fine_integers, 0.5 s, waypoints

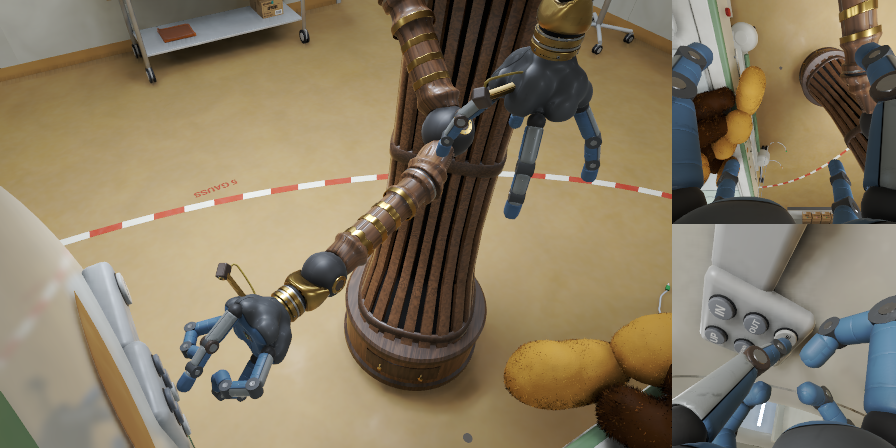R 972 -307 395, 88 -48 0, 14 24 -96, 15, tips 0 -1 179, 35 0 132, 0 34 132, -34 0 132. L 580 99 602, 0 0 -100, 0 -100 0, 195, tips 0 110 179, 110 0 179, 0 -110 179, -110 0 179. Camera 1218 -12 1080, -66 -18 -73, -27 96 0
97188,-30715,39461,-6686,16208,-13707,1541,0,-54,17895,3451,39,13205,-1,3447,13187,-3402,16,13232,58049,9888,60229,-31411,-11,36,19540,0,10972,17885,10979,-3,17881,0,-10979,17882,-10984,-3,17879

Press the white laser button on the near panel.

99365,-26007,39575,-6671,16208,-13715,1514,0,-40,17854,3461,40,13198,3,3457,13178,-3412,12,13224,57963,9992,60293,-31407,-23,8,19540,0,10972,17885,10979,-3,17881,0,-10979,17882,-10984,-3,17878
